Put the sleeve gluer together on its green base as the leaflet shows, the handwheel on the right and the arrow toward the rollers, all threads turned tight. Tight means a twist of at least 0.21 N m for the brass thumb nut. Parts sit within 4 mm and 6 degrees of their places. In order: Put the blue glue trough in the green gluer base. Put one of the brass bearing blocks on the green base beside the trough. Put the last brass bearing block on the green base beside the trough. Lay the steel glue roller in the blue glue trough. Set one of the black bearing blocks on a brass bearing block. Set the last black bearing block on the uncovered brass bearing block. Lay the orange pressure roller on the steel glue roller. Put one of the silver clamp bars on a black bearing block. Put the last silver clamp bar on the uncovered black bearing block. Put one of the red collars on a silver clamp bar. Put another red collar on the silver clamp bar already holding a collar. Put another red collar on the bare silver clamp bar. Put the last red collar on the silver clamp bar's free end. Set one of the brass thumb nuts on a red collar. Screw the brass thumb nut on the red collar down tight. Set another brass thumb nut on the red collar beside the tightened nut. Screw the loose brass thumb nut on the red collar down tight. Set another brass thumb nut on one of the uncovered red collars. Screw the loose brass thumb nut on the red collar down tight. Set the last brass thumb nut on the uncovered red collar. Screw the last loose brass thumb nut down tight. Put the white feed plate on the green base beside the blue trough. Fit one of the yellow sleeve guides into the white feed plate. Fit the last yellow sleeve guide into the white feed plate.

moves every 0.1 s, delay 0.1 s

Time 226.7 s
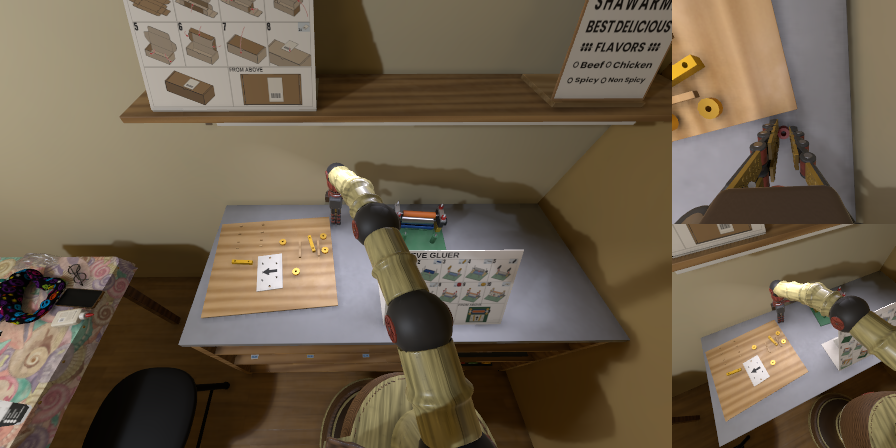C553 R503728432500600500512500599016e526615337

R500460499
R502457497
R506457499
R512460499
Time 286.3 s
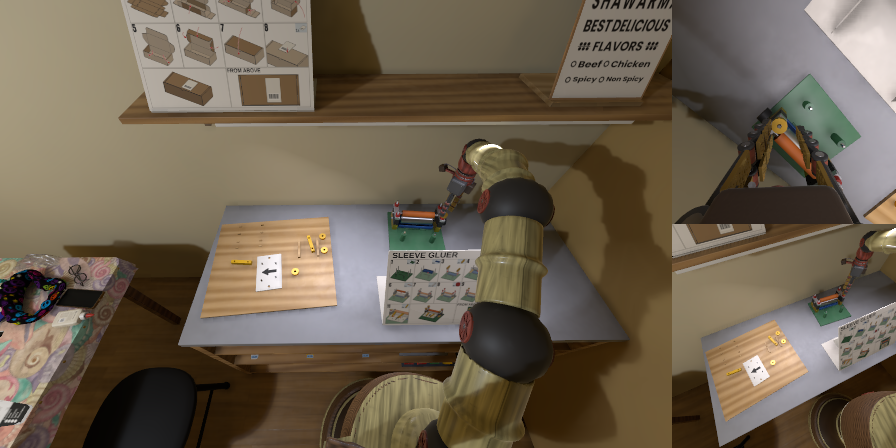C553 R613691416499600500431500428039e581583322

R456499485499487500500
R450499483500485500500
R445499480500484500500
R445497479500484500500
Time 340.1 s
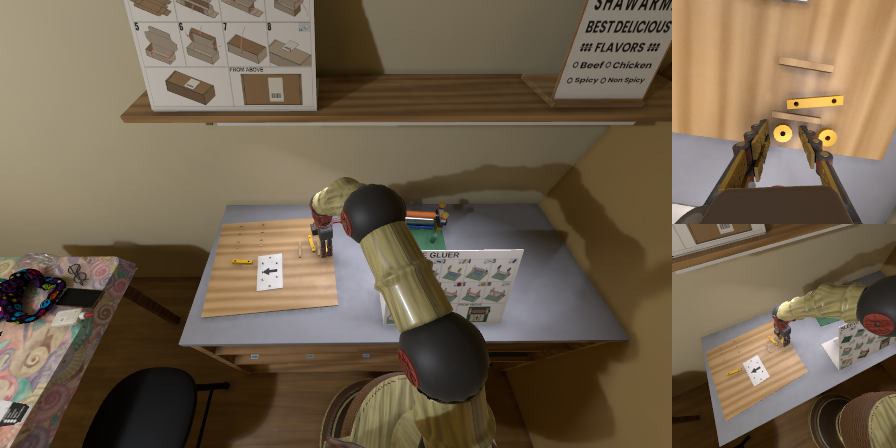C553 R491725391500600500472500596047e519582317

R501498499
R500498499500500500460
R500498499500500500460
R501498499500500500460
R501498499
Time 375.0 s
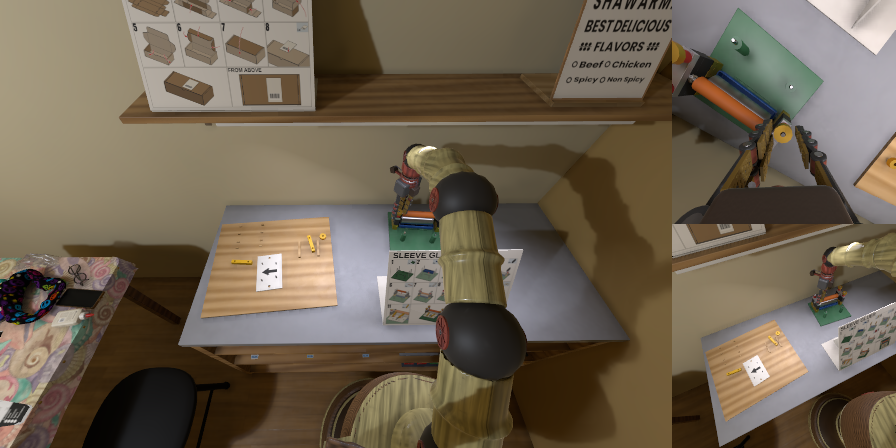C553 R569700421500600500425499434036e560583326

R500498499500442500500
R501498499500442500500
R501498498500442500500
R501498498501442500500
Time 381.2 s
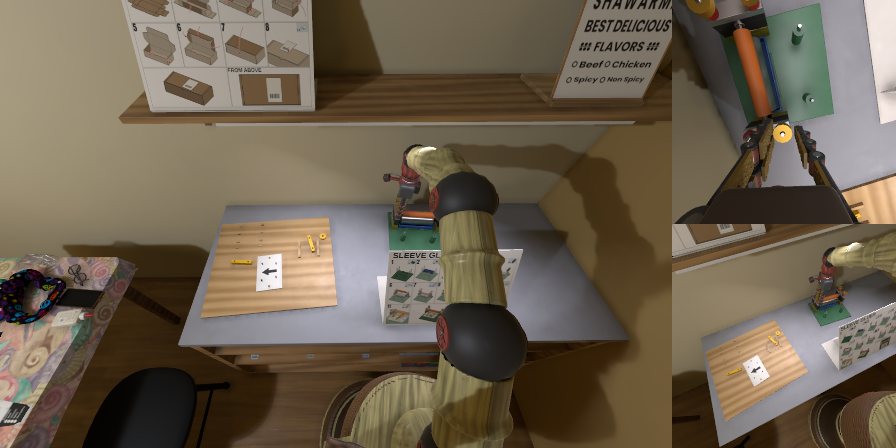C553 R569700421500600500474500403037e560583326

hold
hold
R501498499
hold
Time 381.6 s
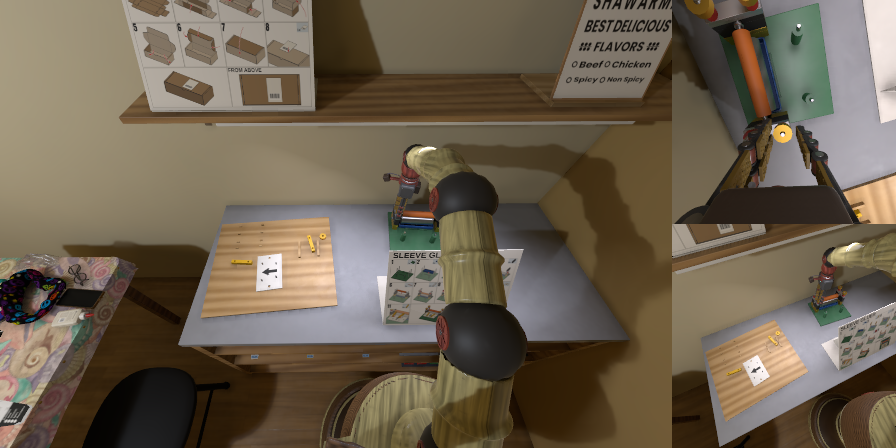C553 R569700421500600500473500404038e560583326

hold
R501487498
R500476497
R494470497500498500500
R486476494500495500509
R474485494500491500500
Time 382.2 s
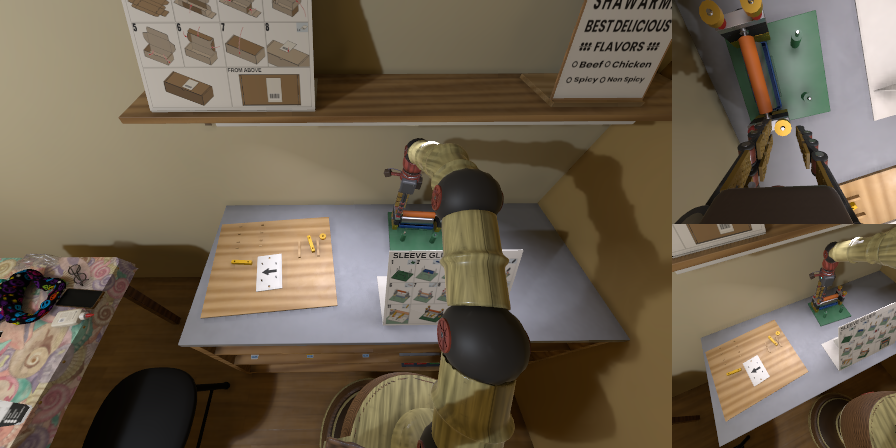C553 R568693421500600500474500403038e559579324

R464493493500487500500
R453498491500483500500
R446499490500480500500
R443501489500479500500
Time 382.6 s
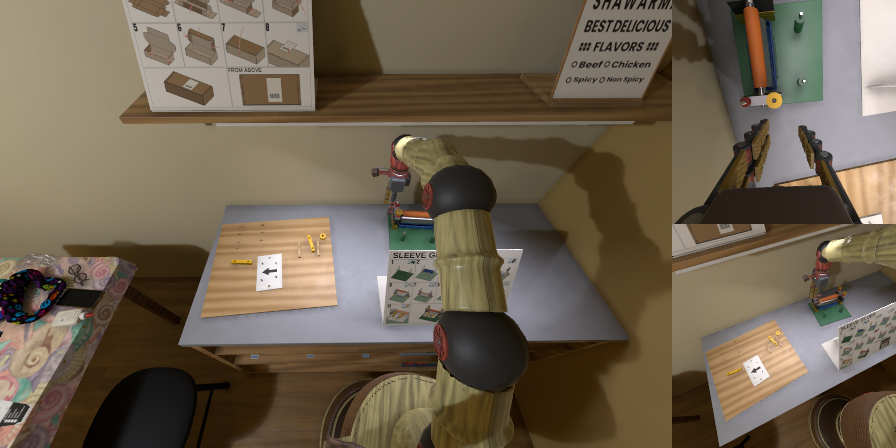C553 R554690419500600500491500400047e552575321

R442503490500478500500
R443509489500478501500
R444514489500478501500
R446517490500479501500
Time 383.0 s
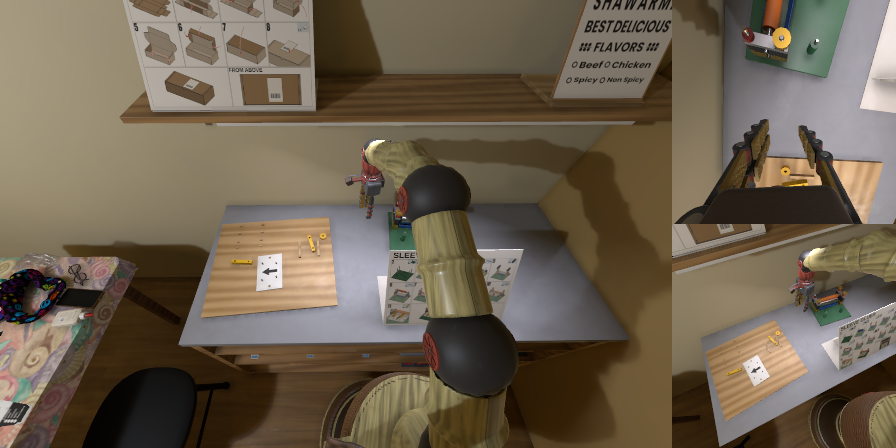C553 R531692415500600500522500402047e541574320

R447519491500479500500
R450522491500480500500
R453524491500482501500
R459522492500484501500
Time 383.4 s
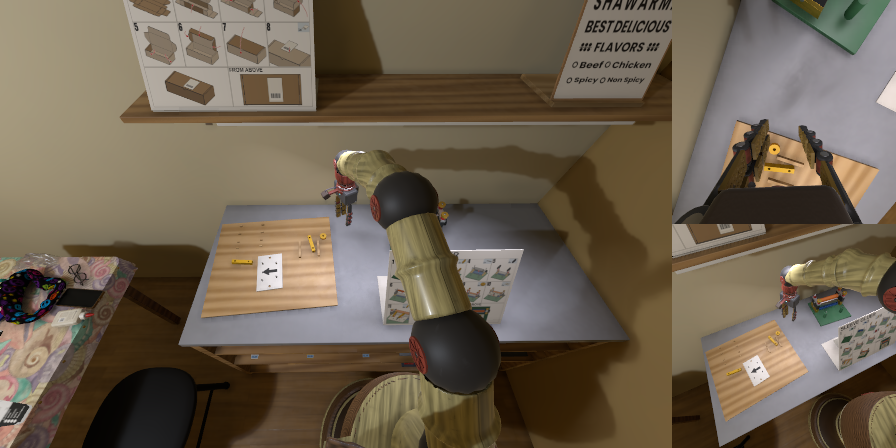C553 R509701412501600500550499413047e530579321

R465518493501485501500
R472514494501488501500
R477512494500490501500
R484508496500493500500
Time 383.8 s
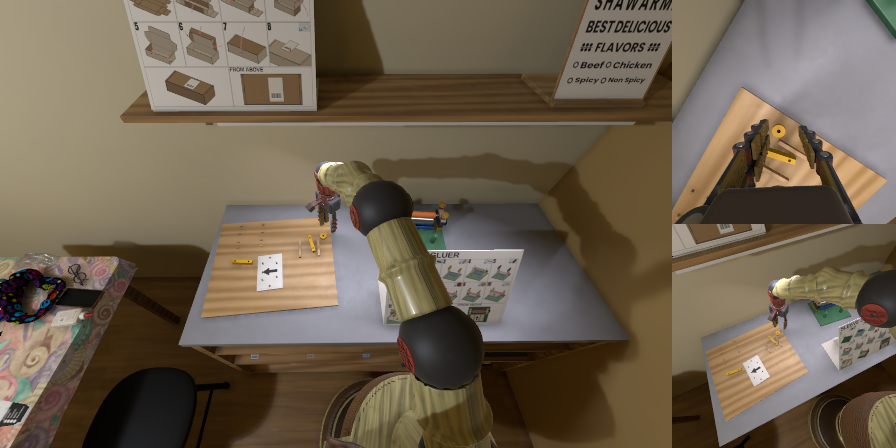C553 R494709409500600500567500426047e522585322

R489505498501495500500
R495501498
hold
hold
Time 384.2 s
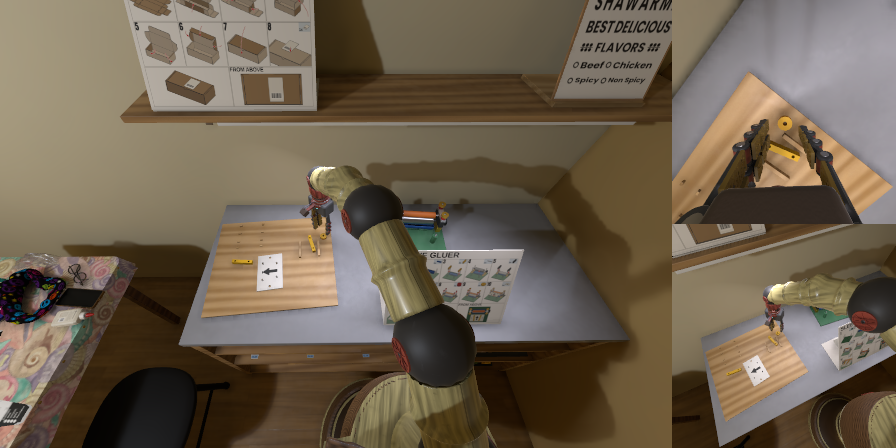C553 R489713408500600500572500431047e519587322

hold
R501498499
hold
hold
hold
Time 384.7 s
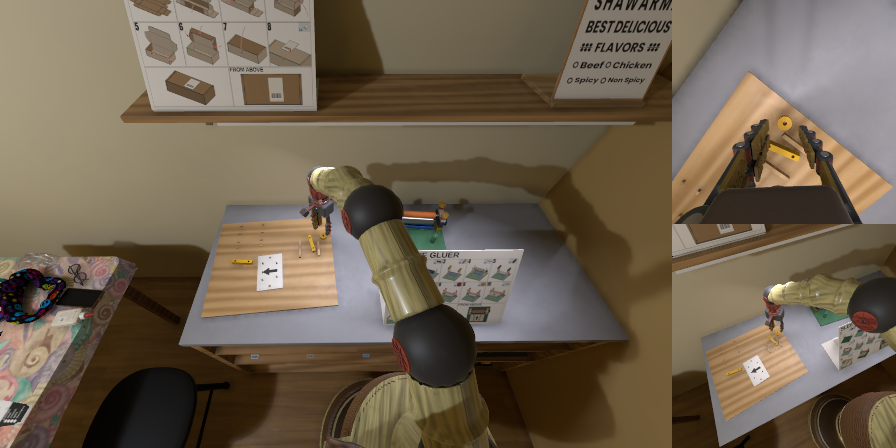C553 R489712408500600501572500431047e519587322

R502508499
R503519499
R503526498
R501523499
R501517498
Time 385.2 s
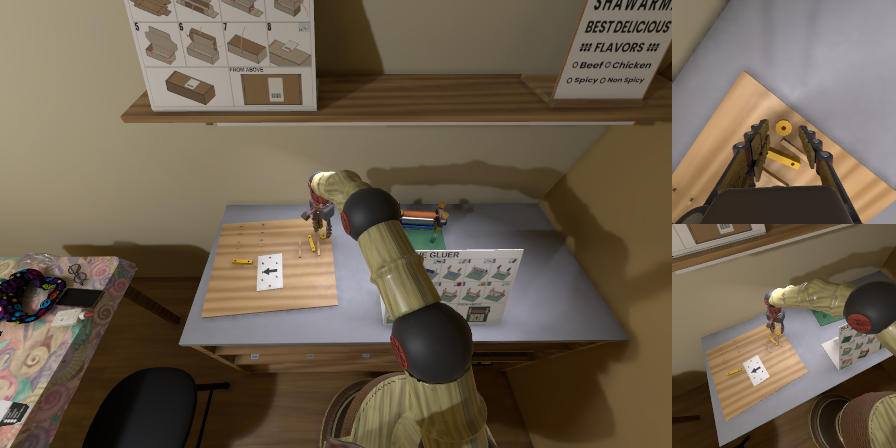C553 R489719409500600500572500431047e519591324

R501511498
R501504499
hold
hold
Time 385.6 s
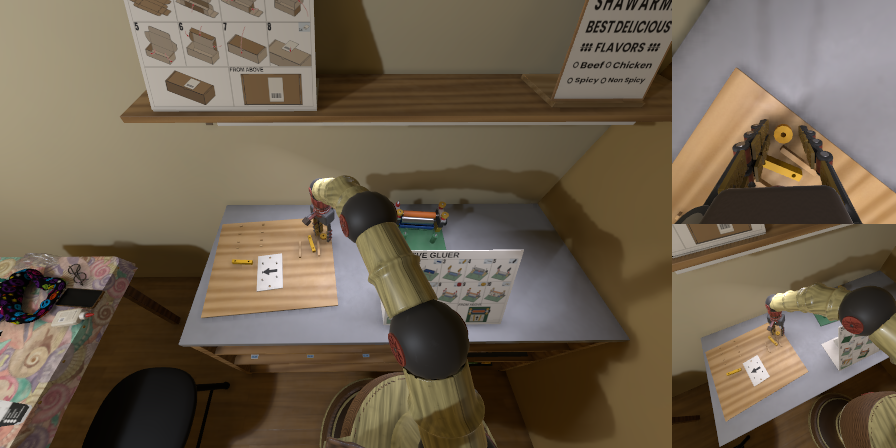C553 R490725408500600500572500431047e519595325

R500497499500500500460
R500498499500500500460
R500498499500500500460
hold
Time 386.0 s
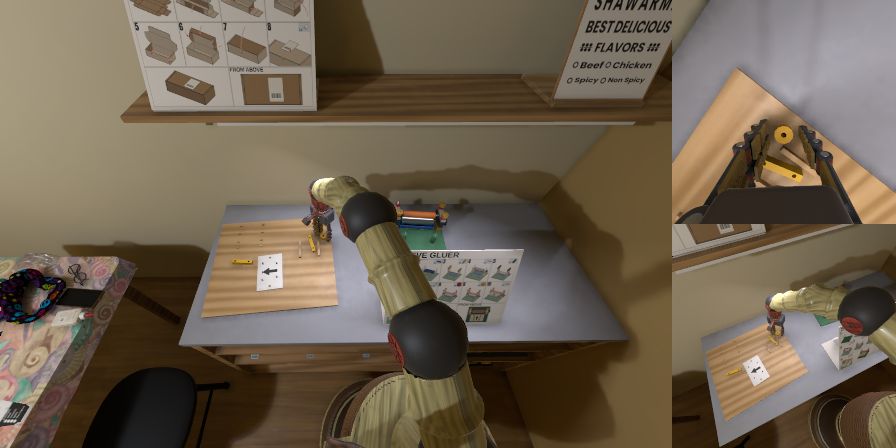C553 R489726408500600500572500431047e518595325

hold
R501497498500500501460
R501498498500500501464
R501498499500500500500
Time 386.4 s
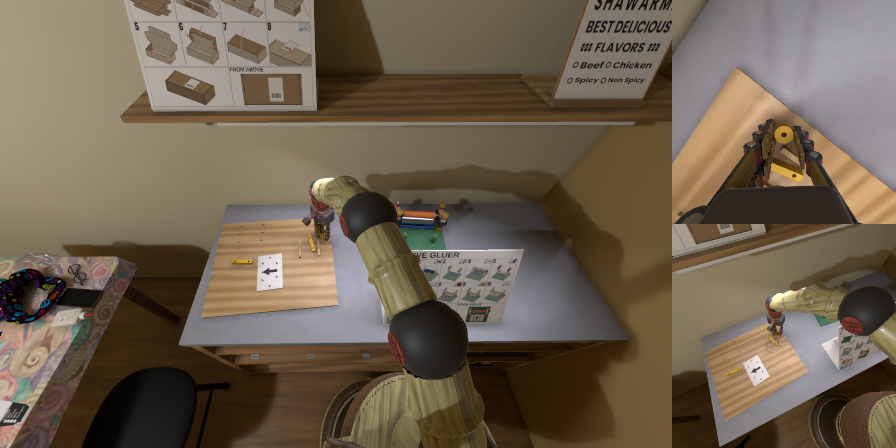C553 R489725408500600500572500431028e519595325

R501498499
hold
hold
hold
R501486499
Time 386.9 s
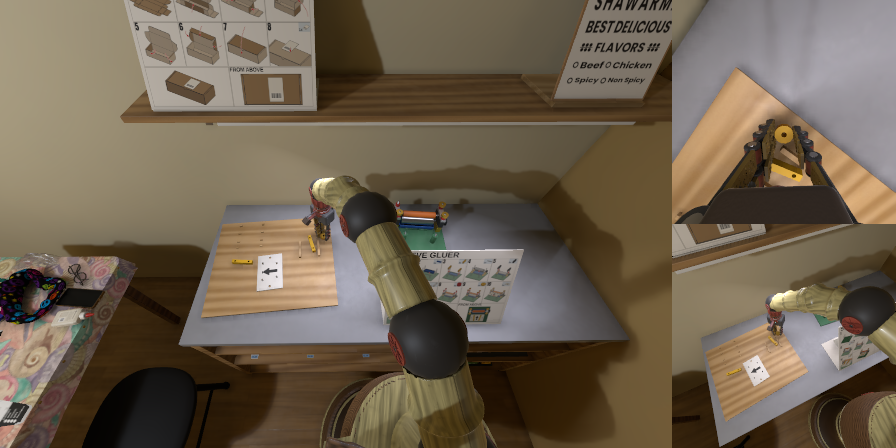C553 R489725408500600500572500431027e519595326

R501474499
R501461499
R503459497500499500500
R508463500500494500500
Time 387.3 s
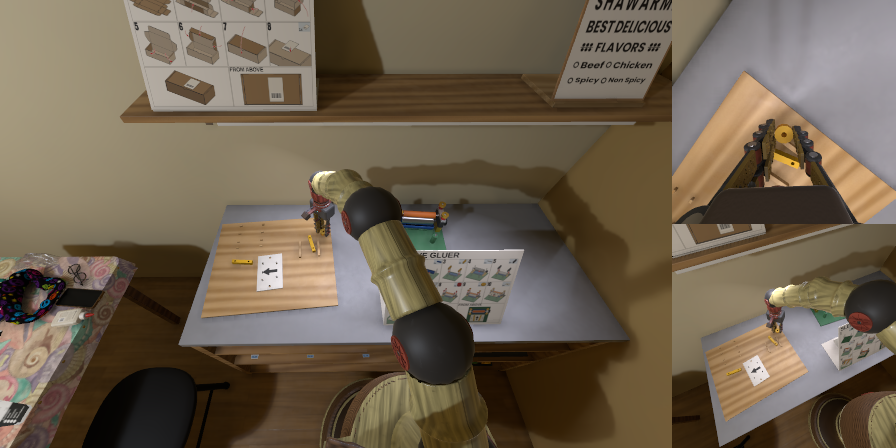C553 R490715408500600500572500431027e519590323

R513470502499487500500
R519478505499477500500
R523482507500469499500
R527484507500466499500
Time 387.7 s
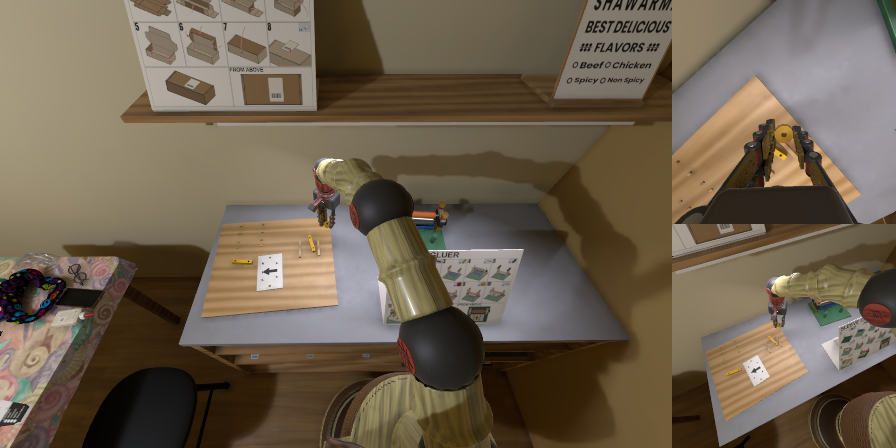C553 R495704410499600500586500450027e523583321

R528484506500465499500
R528484507500465500500
R528484507500465500500
R528486507500465500500
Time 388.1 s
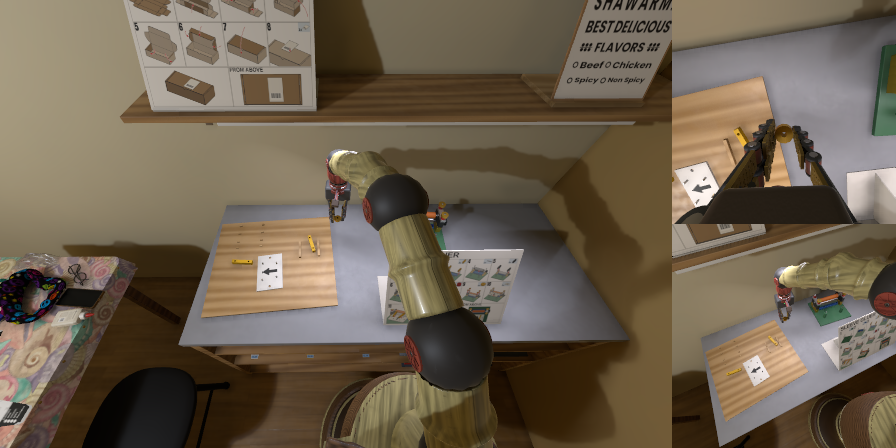C553 R506699414499600500600501497027e528580321

R527487506501464499500
R527488507501464499500
R527488507501465499500
R528489507500465500500
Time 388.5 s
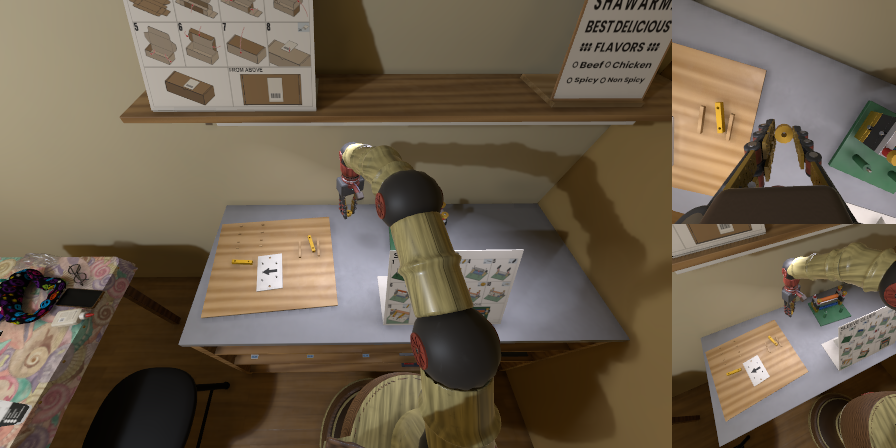C553 R517694417500600500589500545027e534578322

R528490507500465500500
R529491508500465499500
R530492507500465499500
R530493507500464499500
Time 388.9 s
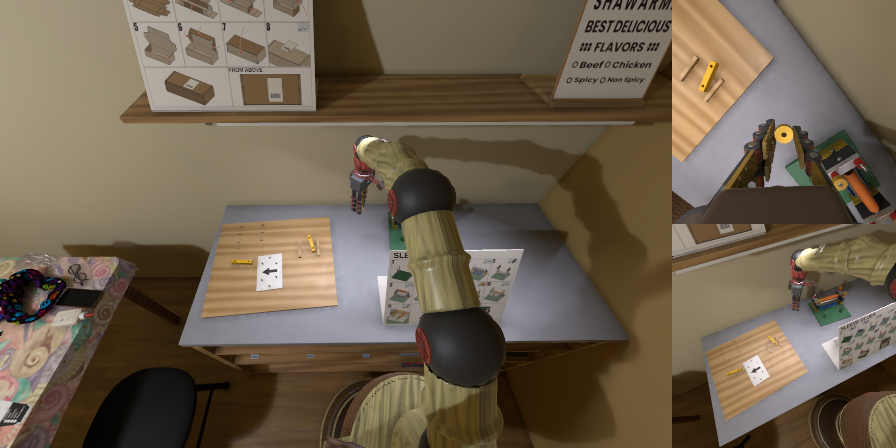C553 R528691420500600500557501582027e539579323

R530493508501464500500
R531494508501465500500
R532495508501465500500
R533496508500465499500
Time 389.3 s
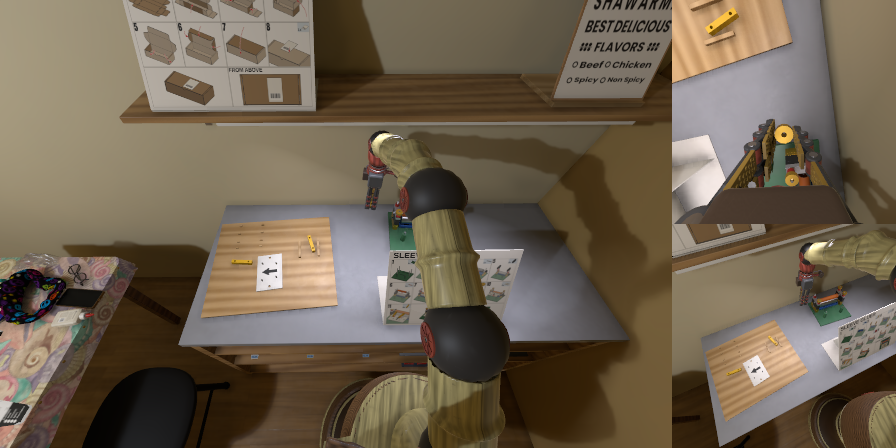C553 R540689424499600500510500599027e545580325

R532497508500465499500
R532498509500465499500
R531498508501465500500
R530497508501466500500
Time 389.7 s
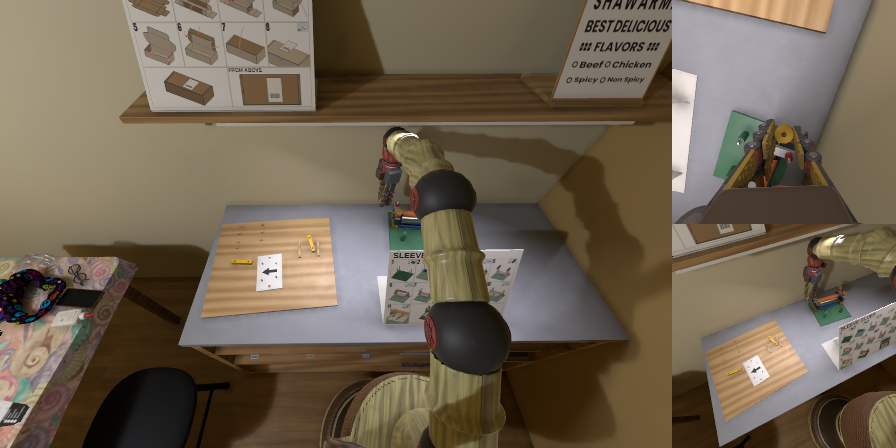C553 R553689428500600499462501592027e551583327

R527498506501468500500
R524498506500472499500
R521498505500476500500
R517498504500480500500
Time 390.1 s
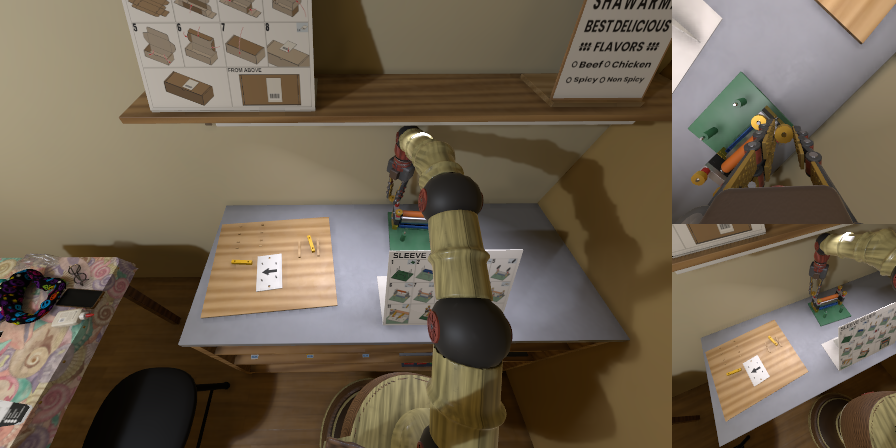C553 R563689431500600499427500568027e556587330

R514498502501484500500
R510498501501489500500
R507496500501493500500
R504497499500496500500
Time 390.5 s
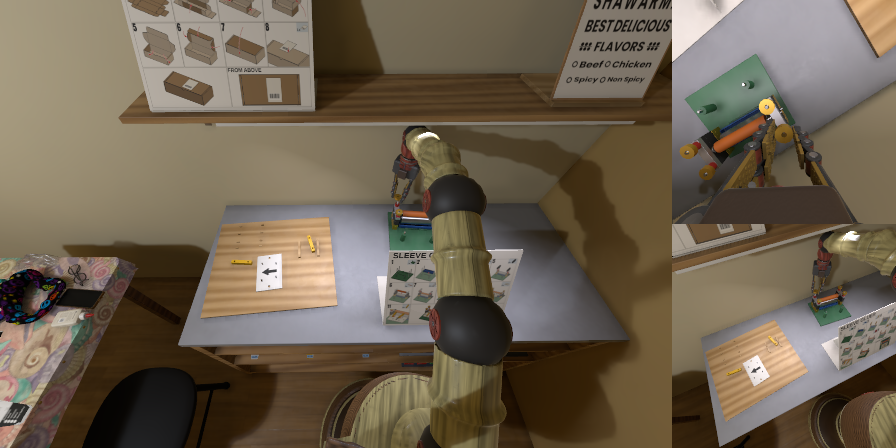C553 R568689433499600500414499552027e559589331

hold
hold
R501499498
hold
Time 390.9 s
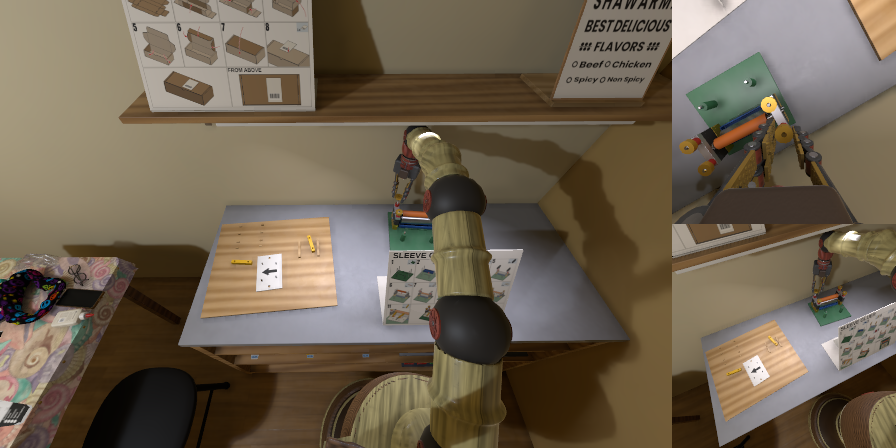C553 R569689433499600500413500549027e560590331

hold
hold
R501498497
hold
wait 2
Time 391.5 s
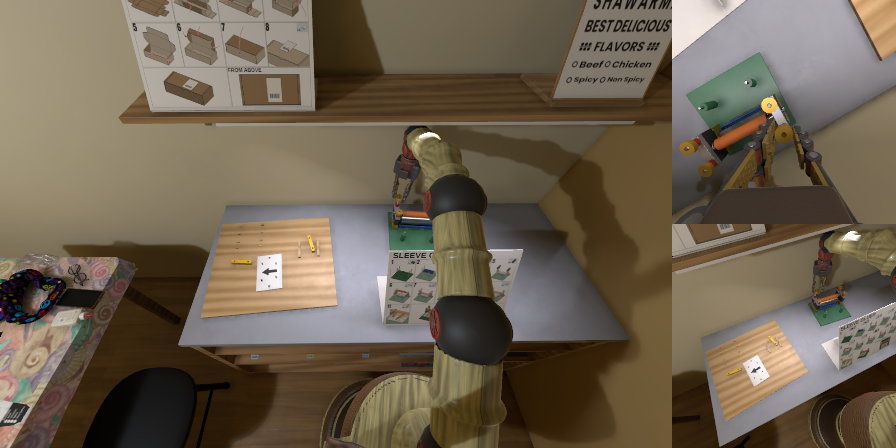C553 R569689433499600500413500550027e560589331

hold
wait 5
R504504504
R506510509
R505513507
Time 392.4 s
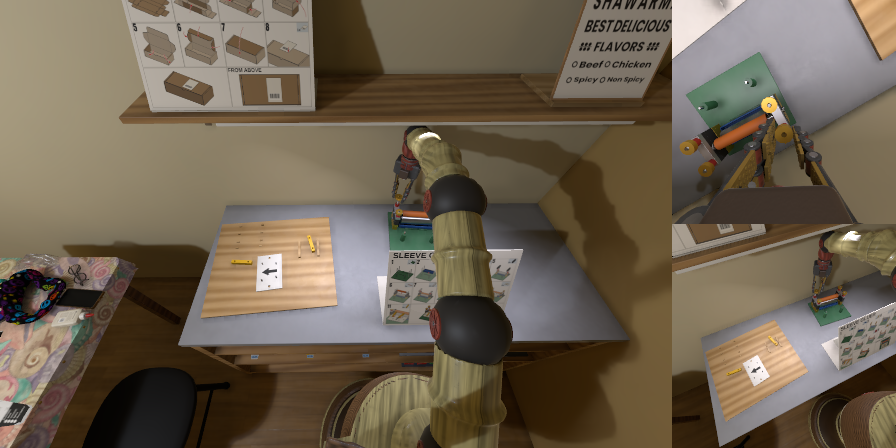C553 R569690434499600500413500550027e560590332

R502509502
R501505498
R500504496
R500506497
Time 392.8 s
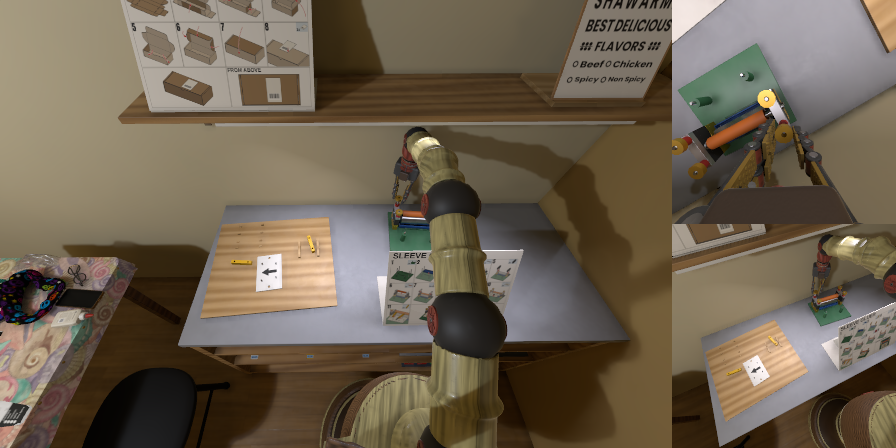C553 R570695435499600499413500550027e560595333

R500506499
R501506499
hold
hold
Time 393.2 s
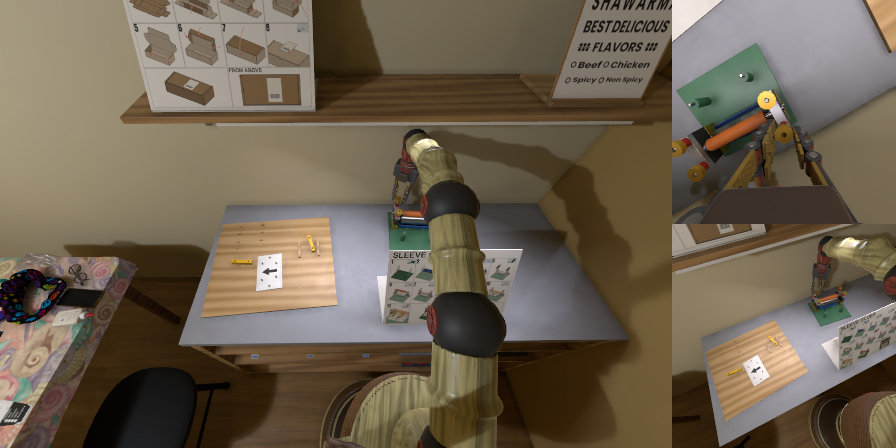C553 R570696436499600500413500550027e561596335

R501498498
R500491498
R499485496
R498481492
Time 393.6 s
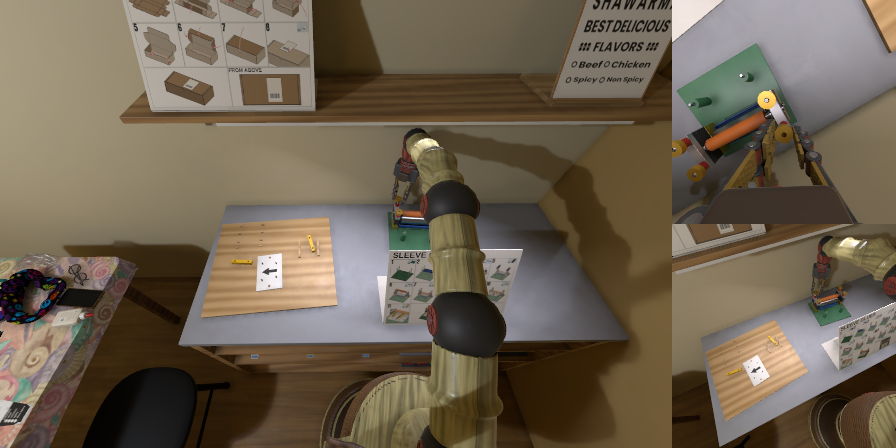C553 R570695436499600499413500550027e561596334

R497484489
R497490489
R498495493
hold
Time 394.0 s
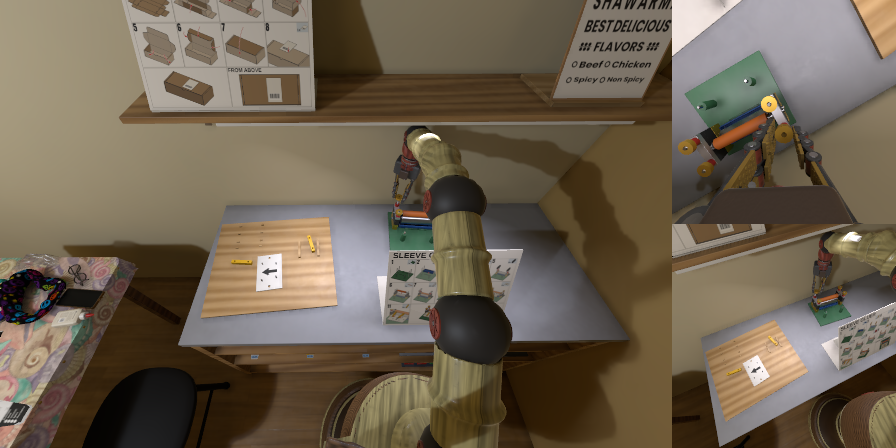C553 R569690433499600500413499550027e560590331

hold
hold
hold
hold
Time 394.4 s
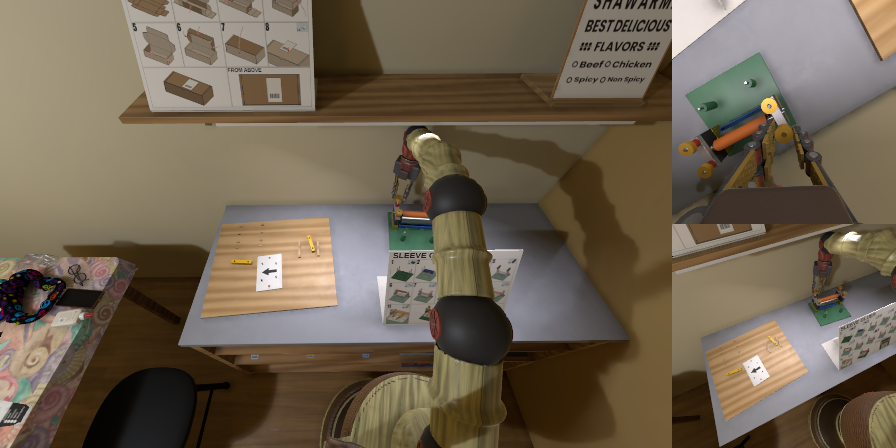C553 R569690432499600499413500550027e560589331

hold
R501497499
hold
hold
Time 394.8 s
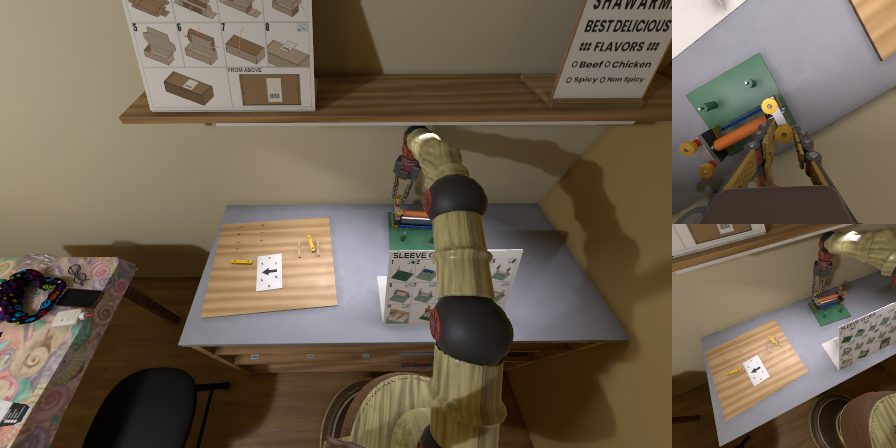C553 R569690433499600500413500550027e560589331

hold
hold
hold
R500498498
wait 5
R501498498
hold
hold
hold
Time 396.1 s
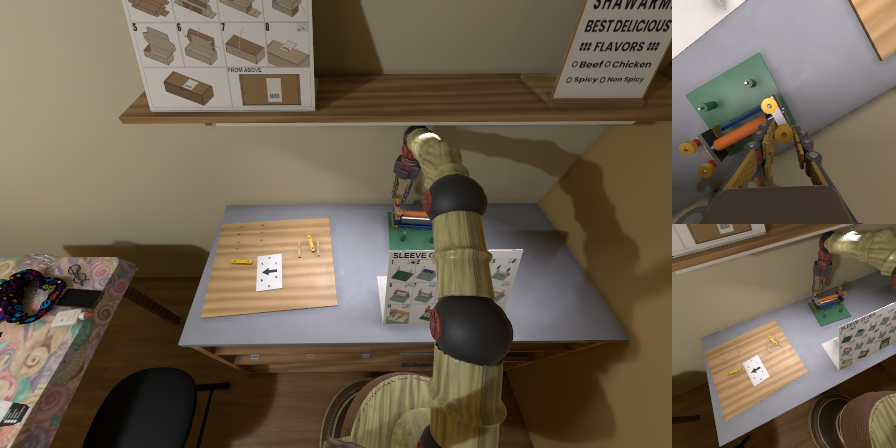C553 R569690432499600500413500550027e560589331

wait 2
R504503504
R507508510
R506512508
R503510503
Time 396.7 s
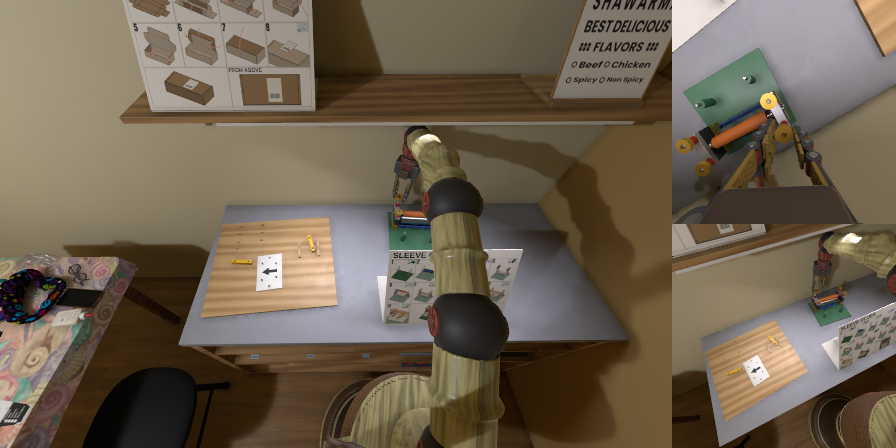C553 R570692436499600499413500550027e560593333

R500506498
R500504497
R500505497
R501506498
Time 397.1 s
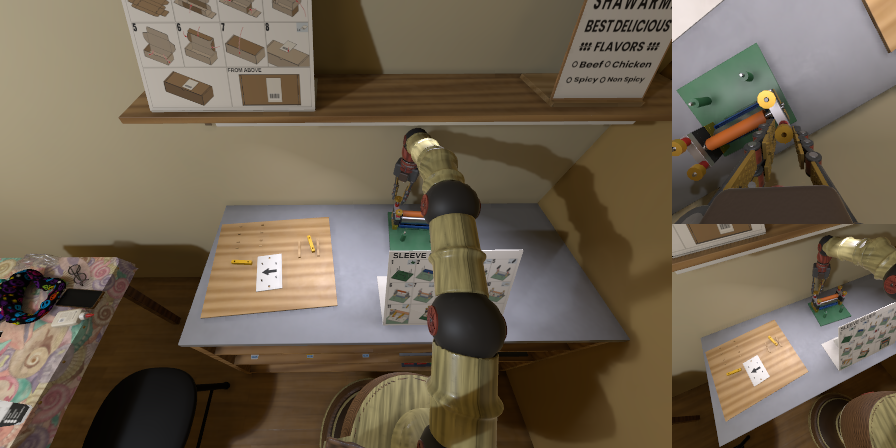C553 R570695436499600500413500550027e561596334

hold
hold
R501497498
hold
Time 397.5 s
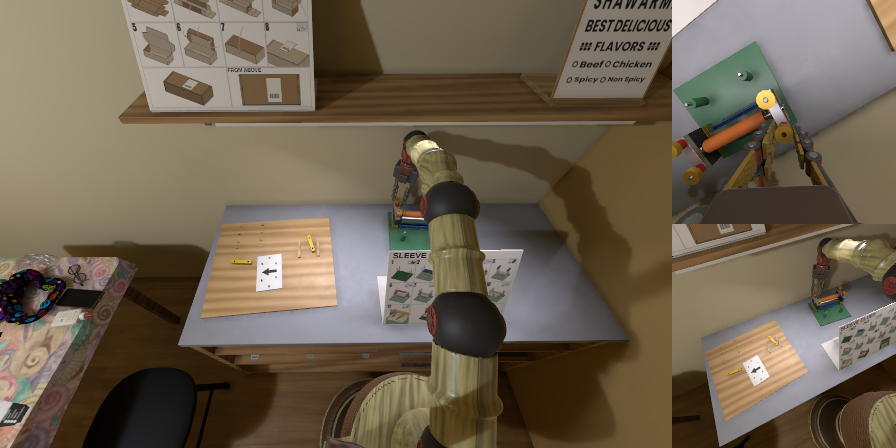C553 R570697435499600499413500550027e561597334

hold
R500500499
R500502499
R500504498
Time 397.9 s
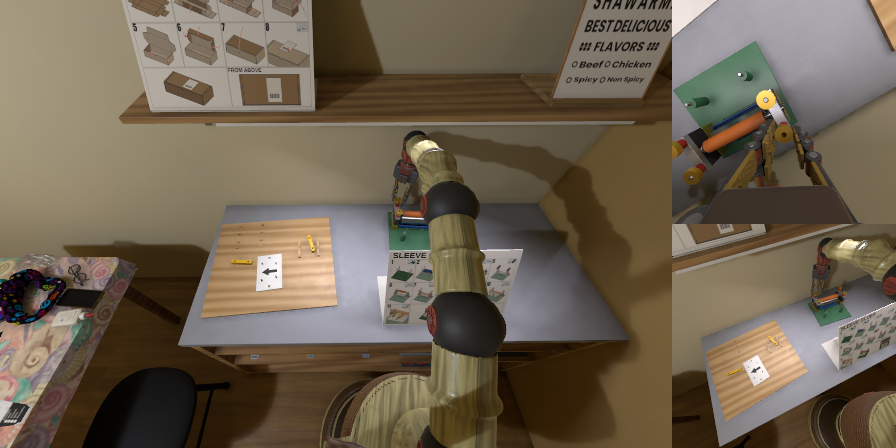C553 R570698436499600499413500550027e561597334

R501503498
hold
hold
R500501498500522500500
